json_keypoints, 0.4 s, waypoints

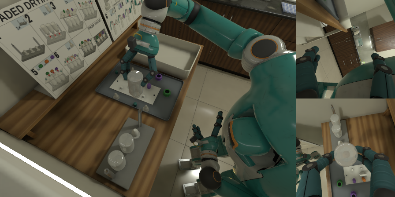R 472 -212 271, 28 42 -86, 82 -58 -1, 44, tips 0 -31 145, 12 30 146, -12 31 146. L 159 -140 45, -31 -94 -12, -40 1 92, 126, tips 0 75 145, 12 -74 147, -12 -74 147. Base. Camera 472 116 630, -8 -56 -82, -100 8 4
{"right": {"points": [438.2, -262.4, 374.6, 446.0, -193.0, 271.8, 498.7, -230.1, 270.9], "thumb": [0.0, -31.1, 145.3], "index": [11.5, 29.8, 146.4], "middle": [-11.5, 31.1, 146.5]}, "left": {"points": [196.2, -26.7, 59.9, 130.2, -139.2, 112.3, 188.1, -140.7, -21.9], "thumb": [0.0, 75.1, 145.4], "index": [11.5, -74.1, 146.5], "middle": [-11.5, -74.1, 146.5]}, "base": [0.0, 0.0, 0.000]}

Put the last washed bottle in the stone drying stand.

{"right": {"points": [446.4, -172.4, 367.1, 464.3, -108.3, 264.2, 503.3, -139.1, 263.8], "thumb": [0.0, -22.8, 143.7], "index": [11.5, 23.7, 145.4], "middle": [-11.5, 22.9, 144.8]}, "left": {"points": [196.0, -26.6, 59.8, 130.0, -139.0, 112.2, 187.8, -140.6, -21.9]}}
